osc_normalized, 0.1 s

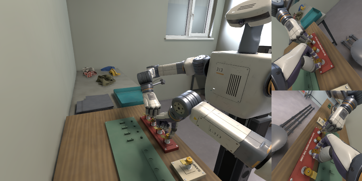R 430 -133 63, 0 -1 -100, 3 100 -1, 5, tips 14 32 124, 15 61 126, 6 44 71, -10 40 63, -21 40 56. L 430 8 65, 1 1 -100, 3 100 1, 6, tips 16 -32 124, 15 -61 126, 6 -44 71, -10 -40 62, -21 -39 56. Base. Camera 740 439 457, -32 -88 -35, -94 34 0

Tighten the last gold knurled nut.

[0.000, 0.000, 0.000, -0.002, 0.006, -0.279, 1.00, 0.000, 0.000, 0.000, 0.000, 0.000, 0.000, 0.000, 0.001, -0.010, 0.001, 0.000, -0.009, 0.000, 0.000, 0.000, 0.000, 0.000, 0.000, 0.001, 0.005, -0.281, 1.00, 0.000, 0.000, 0.000, 0.000, 0.000, 0.000, 0.000, 0.000, 0.000, 0.000, 0.000, 0.000, 0.000, 0.000, 0.000, 0.000, 0.000, 0.000]
